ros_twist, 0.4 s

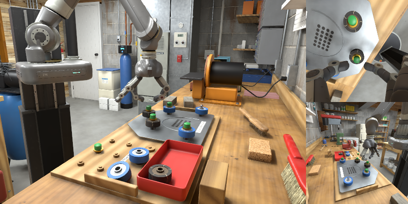R 406 307 1005, 0 0 -100, -61 -79 0, 38, tips 0 -33 158, 30 125 157, 0 28 160, -30 124 157. Camera 1115 -222 1234, -76 59 -26, 61 79 1

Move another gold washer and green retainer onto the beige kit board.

twist: {linear: {x: 0.000, y: 0.001, z: -0.047}, angular: {x: 0.00, y: 0.00, z: 0.00}}
gripper: {position: 0.038}
thumb: {thumb_x: 0.000, thumb_y: 0.007, thumb_z: -0.015}
index: {index_x: 0.000, index_y: 0.005, index_z: -0.005}
middle: {middle_x: 0.000, middle_y: 0.010, middle_z: 0.002}
ring: {ring_x: 0.000, ring_y: 0.005, ring_z: -0.003}
